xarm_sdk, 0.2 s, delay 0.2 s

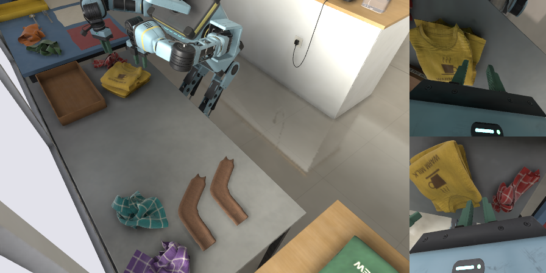R 477 -206 152, -3 13 -99, 22 -97 -14, 22. L 413 3 144, 1 -8 -100, -24 97 -8, 42. Base. Camera 999 1087 954, -45 -47 -76, -72 69 0
right.set_servo_cartesian([477.1, -206.2, 151.6, -172.2, 0.1, 12.8])
right.set_gripper_position(169)
left.set_servo_cartesian([413.1, 3.2, 143.8, -175.7, -0.6, -166.4])
left.set_gripper_position(324)
base.move(0.0, 0.0, 0.0)

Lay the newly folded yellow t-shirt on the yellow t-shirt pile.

right.set_servo_cartesian([477.0, -206.2, 151.1, -172.1, 0.1, 12.8])
left.set_servo_cartesian([409.7, -22.6, 122.1, -179.3, -0.1, -165.0])
base.move(0.0, 0.1, 0.0)
